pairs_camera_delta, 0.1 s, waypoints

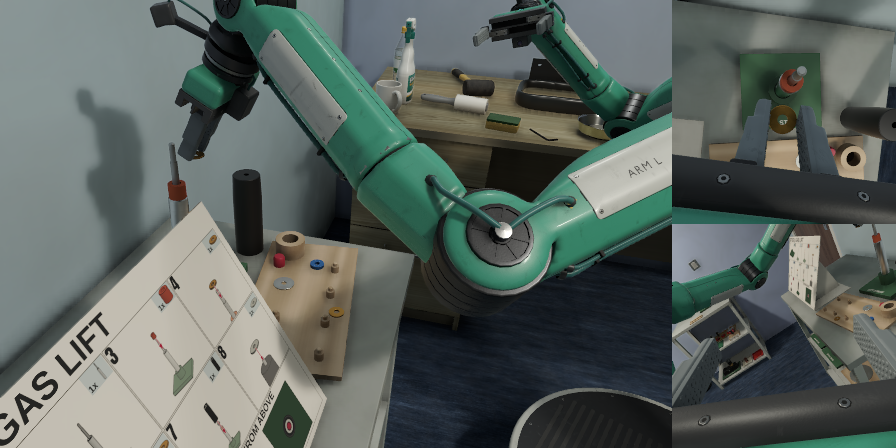R 332 -367 1055, -48 49 -73, -83 0 55, 110. L -189 -105 726, -47 68 56, 30 -47 83, 22. Camera 549, 4 -86 -50

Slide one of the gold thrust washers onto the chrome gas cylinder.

R: position x=+1 y=+0 z=+0 rotation rx=+0.0 ry=-0.1 rz=+0.1 | L: position x=-18 y=-22 z=+3 rotation rx=+0.1 ry=+0.0 rz=+0.4 grip=-4
